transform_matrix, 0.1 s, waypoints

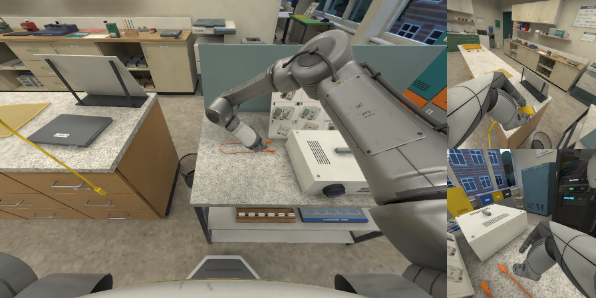R 579 -160 952, 31 -60 -74, -89 -46 1, 14, tips 15 29 134, 16 72 135, 7 47 80, -11 43 71. L 450 388 1420, 61 -28 -75, -41 -91 0, 8, tips 15 -31 135, 18 -61 136, 7 -49 67, -11 -47 60. Base. Head 0 48. Camera 135 3 1410, 67 0 -74, 0 -100 0
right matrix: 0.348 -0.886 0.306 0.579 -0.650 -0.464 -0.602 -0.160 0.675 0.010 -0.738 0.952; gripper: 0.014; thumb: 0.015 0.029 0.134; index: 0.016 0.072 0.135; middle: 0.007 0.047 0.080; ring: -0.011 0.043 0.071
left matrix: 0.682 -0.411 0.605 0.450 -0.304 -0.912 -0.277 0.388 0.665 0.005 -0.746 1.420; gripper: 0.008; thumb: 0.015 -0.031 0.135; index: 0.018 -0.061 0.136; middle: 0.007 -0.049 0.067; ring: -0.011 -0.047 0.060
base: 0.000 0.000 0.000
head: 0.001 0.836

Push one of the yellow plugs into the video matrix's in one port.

right matrix: 0.311 -0.908 0.279 0.580 -0.673 -0.418 -0.610 -0.156 0.671 0.002 -0.742 0.919; ring: -0.011 0.044 0.071
left matrix: 0.681 -0.412 0.605 0.450 -0.306 -0.911 -0.276 0.388 0.665 0.003 -0.747 1.421; gripper: 0.000; thumb: 0.018 -0.047 0.130; index: 0.020 -0.045 0.130
base: 0.000 -0.001 0.000
head: 0.001 0.833
